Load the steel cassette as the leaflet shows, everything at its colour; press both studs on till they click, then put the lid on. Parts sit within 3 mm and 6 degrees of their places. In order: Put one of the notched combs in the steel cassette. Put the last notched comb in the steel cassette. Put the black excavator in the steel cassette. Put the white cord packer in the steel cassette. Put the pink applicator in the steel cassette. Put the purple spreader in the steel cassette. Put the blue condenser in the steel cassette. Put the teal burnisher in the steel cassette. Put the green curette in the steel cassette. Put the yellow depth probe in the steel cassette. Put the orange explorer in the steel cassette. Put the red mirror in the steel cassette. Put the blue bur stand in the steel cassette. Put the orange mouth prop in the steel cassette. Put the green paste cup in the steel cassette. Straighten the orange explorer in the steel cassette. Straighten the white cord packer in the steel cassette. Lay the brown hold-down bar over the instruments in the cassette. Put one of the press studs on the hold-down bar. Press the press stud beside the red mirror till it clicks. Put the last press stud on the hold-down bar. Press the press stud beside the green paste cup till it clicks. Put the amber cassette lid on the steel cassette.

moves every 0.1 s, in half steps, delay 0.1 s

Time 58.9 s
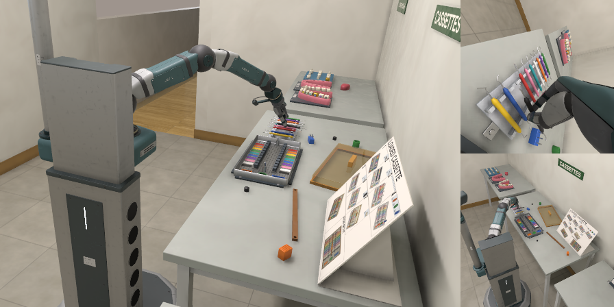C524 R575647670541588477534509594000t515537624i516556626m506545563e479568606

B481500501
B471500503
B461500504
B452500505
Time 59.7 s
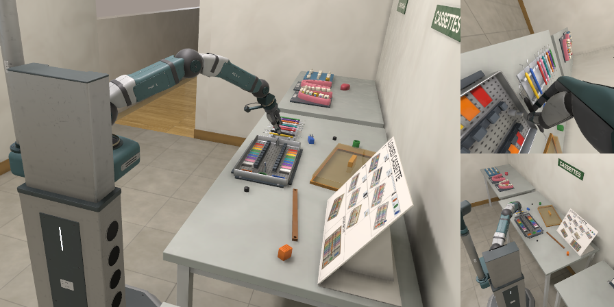C524 R563648642542588477533509594000t515537624i516556626m506545563e469568580

B429500502
B429500504
B429500505
B432500504
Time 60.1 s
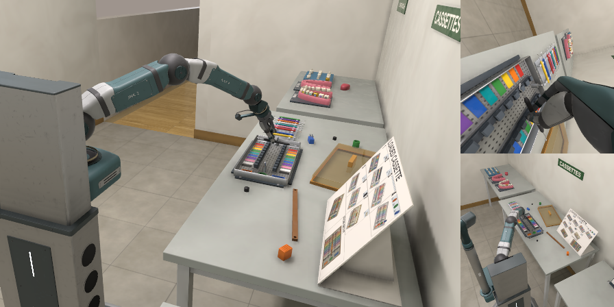C524 R554647615542588478532509594000t515537624i516556626m506545563e460568552

B436500504
B443500504
B450500503
B457500503
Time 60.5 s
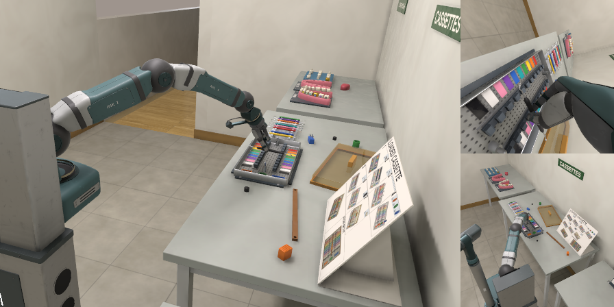C524 R545647592542588478531509595000t515537624i516556626m506545563e452568527

B465500502
B475500501
B486500501
hold
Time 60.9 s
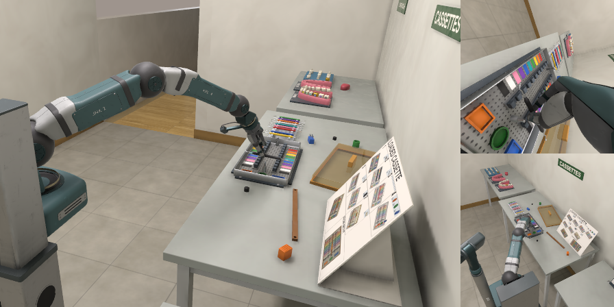C524 R541647580542588478531509595000t515537624i516556626m506545563e447568513

hold
hold
hold
hold
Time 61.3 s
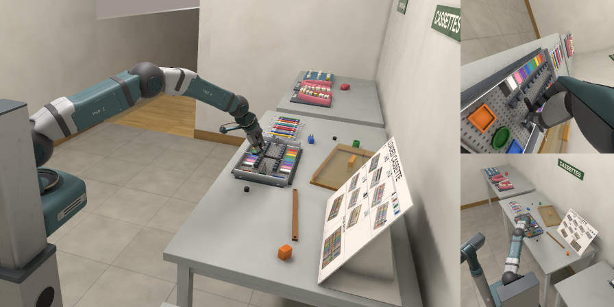C524 R540647580542588478530509595000t515537624i516556626m506545563e446568512

hold
hold
R503508506
R504518510
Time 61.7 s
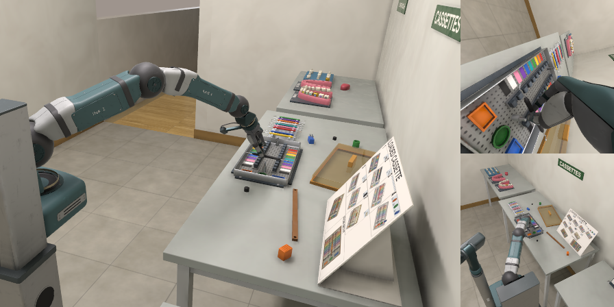C524 R541647580542588478531509595000t515537624i516556626m506545563e447568512

R506524514
R504524513501500499500
R501526507
R500530503
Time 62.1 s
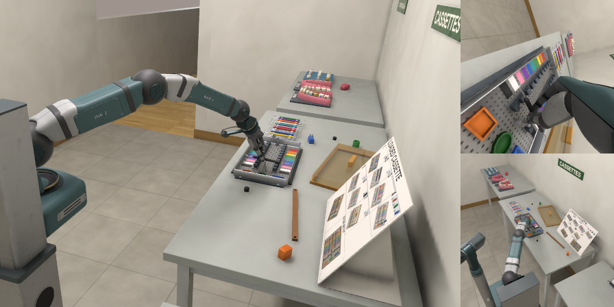C524 R542652582542588479530508595000t515537624i516556626m506545563e448573514

R500530500
R500526500
R500514500
Rt501508498m500500499
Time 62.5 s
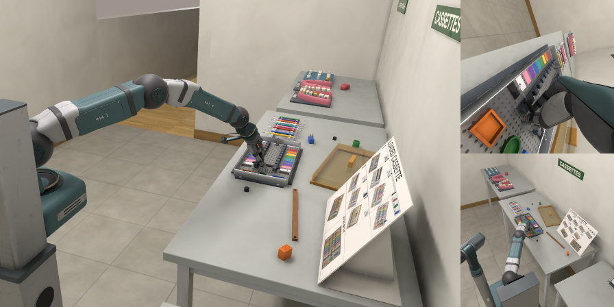C524 R542658582542588479530508595000t515537624i516556626m506545563e449576514

hold
hold
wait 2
R499502501
hold
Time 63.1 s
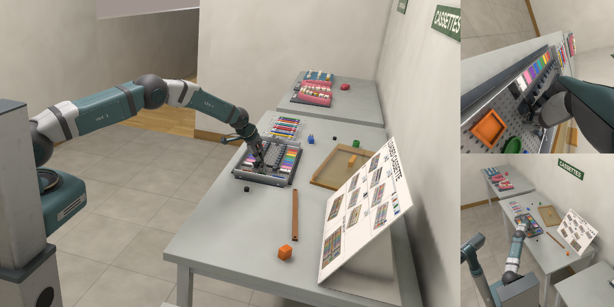C524 R542658582543588479530508595000t515536625i516556626m506545563e449577514

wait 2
R500502500
R500500500
R500496500
R499494499t501504499i501495499
Rt499500500i500499500
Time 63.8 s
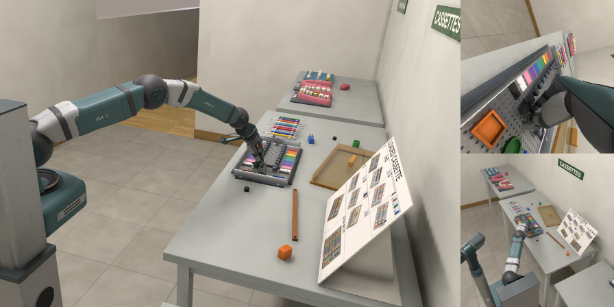C524 R542658582542588479530508595000t515536625i516556626m506545563e449576514

Rt500498500i500502500
Rt500496500i500504499
Rt500496500
hold
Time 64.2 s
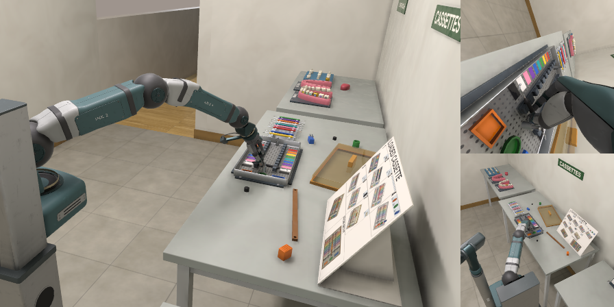C524 R541658582542588479530508595003t514534625i516558626m506545563e448576514

Rt500499500i499502500m500500502
hold
hold
R501500501
R503498503
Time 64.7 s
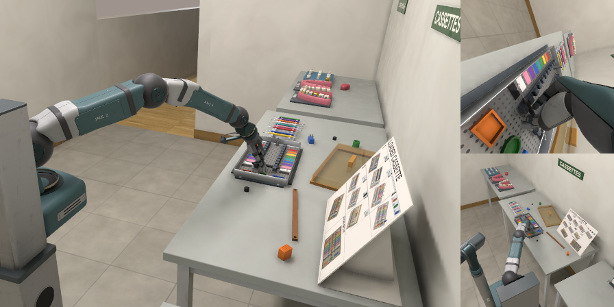C524 R542657582542588479530508595006t515533624i515562625m507545564e448576514

hold
R500496503
R499492501
R499484501m500500502
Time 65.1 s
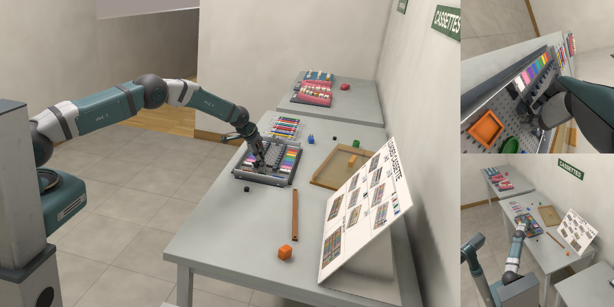C524 R542657583542588479530508595006t515532625i515562625m507545564e449576514

R500476500i500499500m500499505
R496466507500498500500m500500504
R487458516t500501500m500499506
R469462531500494500500m500499505
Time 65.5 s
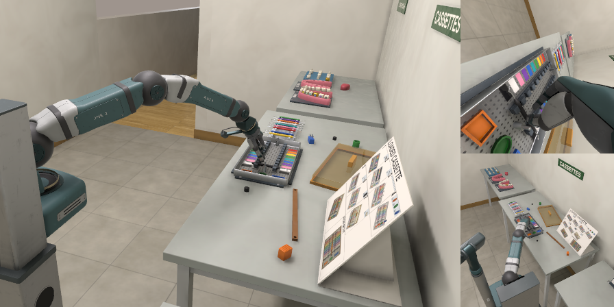C524 R541651584543588479530508595006t515532625i515561626m507545568e448574514

R452478548500490500500
R445494558500488500500m500500502
R448500555500490500500m500500502
R456500544501492499500
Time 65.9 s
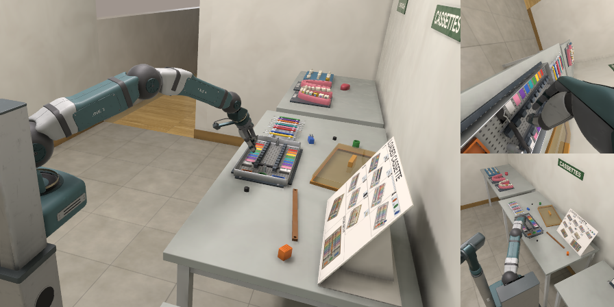C524 R532647594544588482523508597004t515533625i515561626m507543573e444570517

R468500533501494499500
R480500523
hold
R497500503500500500500
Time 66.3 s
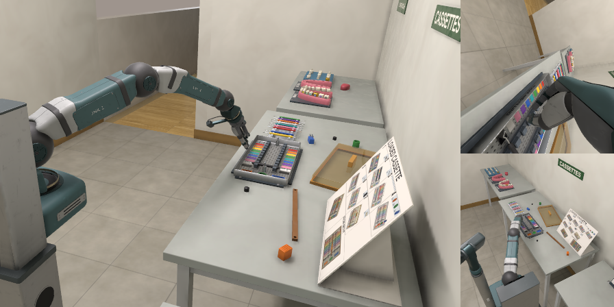C524 R526647600545588485519507598004t515533625i515561626m507543574e441570520

hold
hold
hold
hold
B504500500
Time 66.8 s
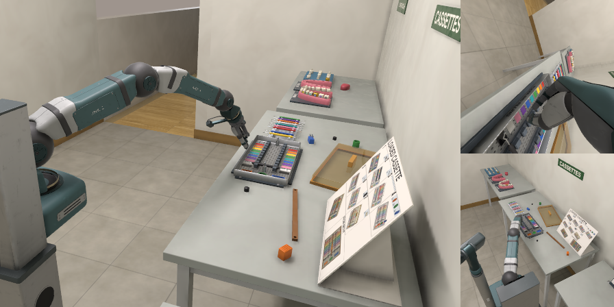C524 R526647600545588485519507598004t515533625i515561626m507543574e441570520

B512500499
B521500498
B529500497
B537500495
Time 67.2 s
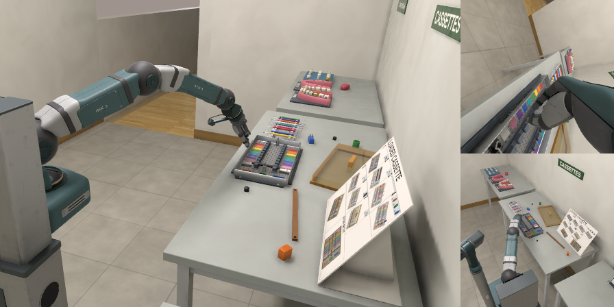C524 R528647605545588485519507598004t515533625i515561626m507543574e442570524

B544500494
B551500493
B557500493
B562499493
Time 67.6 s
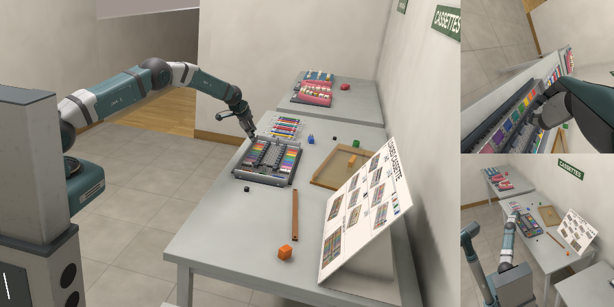C524 R536647621545588484521507598004t515533625i515561626m507543574e448570540

B566499493
B570499493
R500500500 B572500494
B574499493
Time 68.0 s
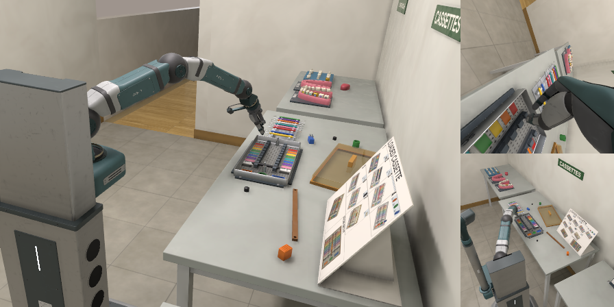C524 R548647645544588483523507597004t515533625i515561626m507543574e457570565

B574499492
B573499492
B572500494
B569500494
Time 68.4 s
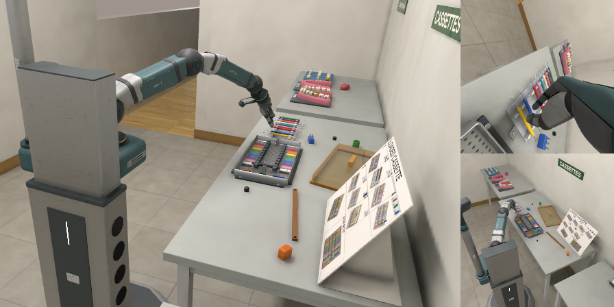C524 R561647670544588482525507596004t515533625i515561626m507543574e469570592

B565500493
B560499492
B554499493
B548500496
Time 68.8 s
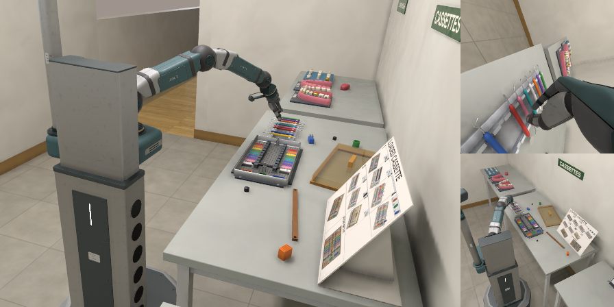C524 R573647692544588481528507596004t515533625i515561626m507543574e479570617

B541500498
B534500497
B525500496
B517500498
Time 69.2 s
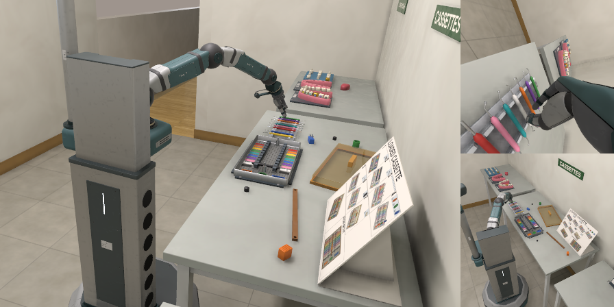C524 R580647706543588481528507596004t515533625i515561626m507543574e487570633

B508500499
hold
hold
hold
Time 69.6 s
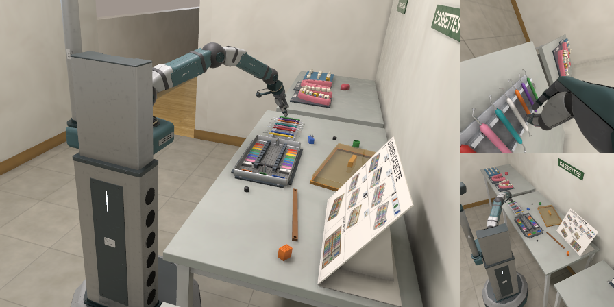C524 R581647708543588481529507596004t515533625i515561626m507543574e488570637

hold
hold
hold
R510510493500502500500
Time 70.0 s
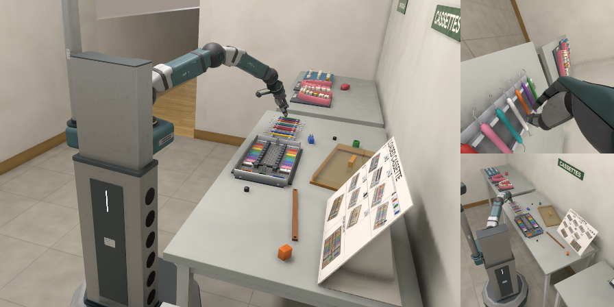C524 R581647708543588481529507596004t515533625i515561626m507543574e488570637

R518522487
R517538489500502500500
R507546493
R501542499
